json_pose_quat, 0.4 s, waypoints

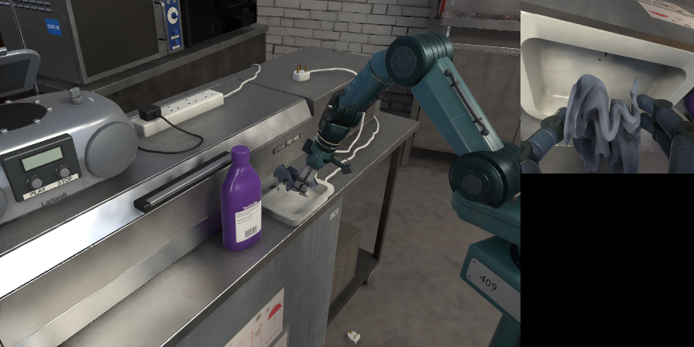R 224 -536 83, 26 -27 -93, 73 69 1, 56, tips 0 -38 121, 10 32 124, -10 33 123. Camera 706 253 670, -35 -78 -52, -91 41 0
{"arm": {"position": [0.224, -0.536, 0.083], "rotation": [0.174, 0.390, 0.901, -0.072], "gripper": 0.056, "thumb": [0.000, -0.038, 0.121], "index": [0.010, 0.032, 0.124], "middle": [-0.010, 0.033, 0.123]}}

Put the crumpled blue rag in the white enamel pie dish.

{"arm": {"position": [0.223, -0.540, 0.084], "rotation": [0.174, 0.389, 0.901, -0.075], "gripper": 0.042, "thumb": [0.000, -0.013, 0.116], "index": [0.010, 0.008, 0.119], "middle": [-0.010, 0.017, 0.120]}}
